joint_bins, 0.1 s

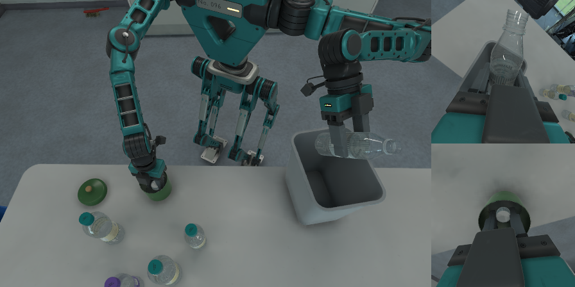R joints 88 -6 -123 41 -68 61 -151, 583 8 51, 10 5 -99, 27 -96 -2, 30. L joints 95 93 -72 130 -118 102 -93, 372 475 332, 44 51 -74, 83 -55 12, 54. Torso joints 168. Camera 752 373 826, -43 -29 -85, -48 88 -5

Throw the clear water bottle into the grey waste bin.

127 127 127 127 127 126 129 122 128 128 128 128 128 127 128 128 128
